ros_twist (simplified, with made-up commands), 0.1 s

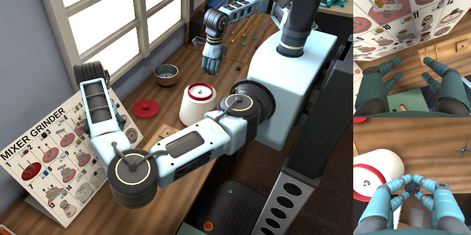R 357 -160 174, 1 -2 -100, 12 -99 2, 0, tips 19 -7 129, 19 9 130, -19 12 130, -19 -11 130. L 426 358 201, -1 0 -100, -23 -97 0, 43, tips 19 30 131, 19 -30 131, -19 -29 131, -19 30 131. Base. Camera -68 674 815, 42 -57 -70, -81 -58 0

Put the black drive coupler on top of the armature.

right_twist: {linear: {x: -0.037, y: 0.212, z: 0.021}, angular: {x: 0.00, y: 0.00, z: 0.00}}
right_gripper: {position: 0.000}
right_thumb: {thumb_x: 0.000, thumb_y: 0.000, thumb_z: 0.000}
right_index: {index_x: 0.000, index_y: 0.000, index_z: 0.000}
right_middle: {middle_x: 0.000, middle_y: 0.000, middle_z: 0.000}
right_ring: {ring_x: 0.000, ring_y: 0.000, ring_z: 0.000}
left_twist: {linear: {x: 0.000, y: 0.004, z: -0.001}, angular: {x: 0.00, y: 0.00, z: 0.00}}
left_gripper: {position: 0.043}
left_thumb: {thumb_x: 0.000, thumb_y: 0.000, thumb_z: 0.000}
left_index: {index_x: 0.000, index_y: 0.000, index_z: 0.000}
left_middle: {middle_x: 0.000, middle_y: 0.000, middle_z: 0.000}
left_ring: {ring_x: 0.000, ring_y: 0.000, ring_z: 0.000}
cmd_vel: {linear: {x: 0.000, y: 0.000}, angular: {z: 0.00}}
